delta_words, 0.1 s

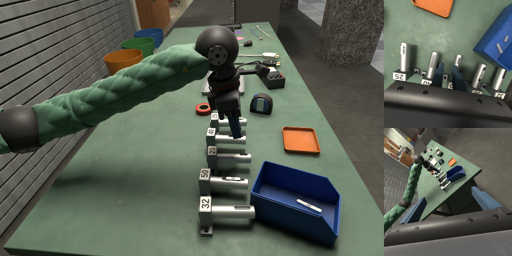R 56 107 -78, 19 48 86, 82 41 -41, 110. L 79 355 483, 21 98 -2, -13 1 -99, 20. Camera 454, -5 57 82, 100 9 0

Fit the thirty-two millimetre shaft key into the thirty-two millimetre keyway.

R right 0 tipaway 0 L left 11 down 1 near 47 cw 1 tipleft 2
